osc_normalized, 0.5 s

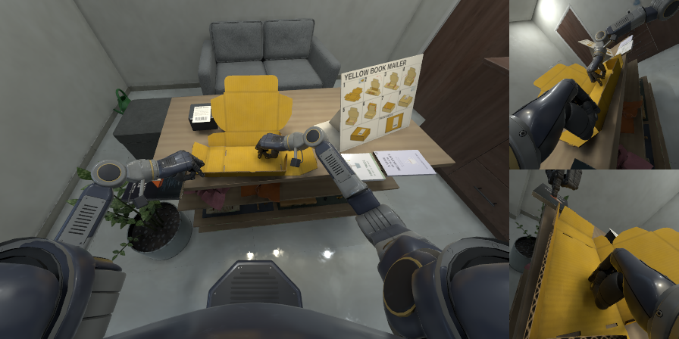R 554 -27 13, 14 33 -93, 33 87 36, 0, tips 21 44 80, 17 50 125, 6 44 74, -10 40 66, -22 39 60. L 424 181 72, 24 -40 -88, -46 76 -47, 0, tips 21 -44 80, 17 -47 124, 6 -43 74, -10 -41 66, -22 -39 60. Base. Head 0 54. Camera 101 -1 553, 58 0 -81, 0 -100 0

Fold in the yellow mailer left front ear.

[0.002, 0.001, -0.001, 0.000, 0.000, 0.000, 1.00, 0.000, 0.000, 0.000, 0.000, -0.007, 0.000, 0.000, 0.000, 0.000, 0.000, 0.000, 0.000, 0.000, 0.000, 0.000, 0.323, -0.042, -0.079, 0.033, 0.007, -0.144, 1.00, 0.000, 0.000, 0.000, 0.000, -0.009, -0.003, 0.000, 0.000, 0.000, 0.000, 0.000, 0.000, 0.000, 0.000, 0.000, 0.000, 0.000, 0.000, 0.000, 0.000]
